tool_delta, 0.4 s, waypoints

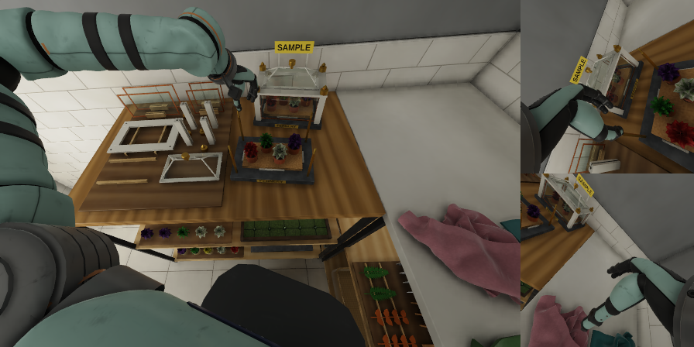R 400 204 144, 0 100 0, 14 0 99, 81, tips 13 -10 103, 18 89 104, 3 90 105. L -58 294 425, -10 99 12, -61 4 -79, 34, tips 13 -16 104, 20 -63 105, 5 -63 105. Base. Head 20 47. Camera 491, -5 83 55, 100 6 0

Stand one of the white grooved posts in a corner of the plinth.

R500500500t500500500i500500500 L434531527509493550499t500500500i501500500m500500500 B500500500 E499500
